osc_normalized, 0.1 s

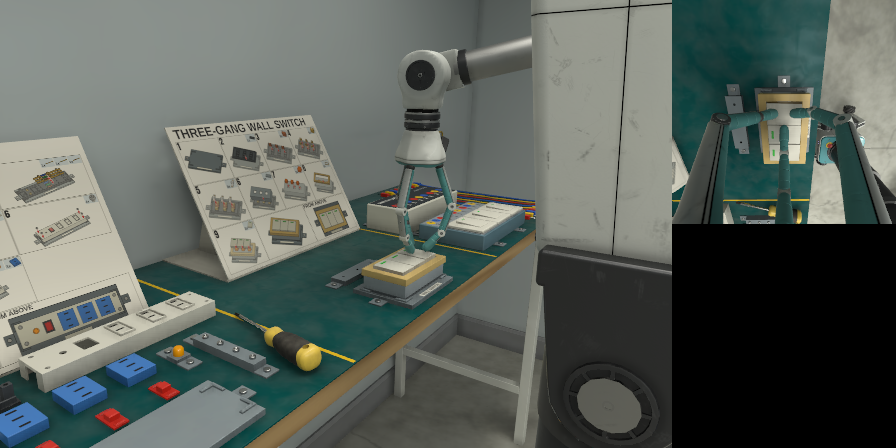R 392 -456 69, 0 0 -100, -86 51 0, 21, tips 0 -17 199, 15 8 199, -15 9 200. Base. Camera -28 354 359, 57 -77 -27, -80 -59 1

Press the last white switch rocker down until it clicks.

[0.000, 0.000, 0.000, 0.000, 0.000, 0.000, 0.75, 0.000, 0.000, 0.000, 0.000, 0.000, 0.000, 0.000, 0.000, 0.000, 0.000, 0.000, 0.000]
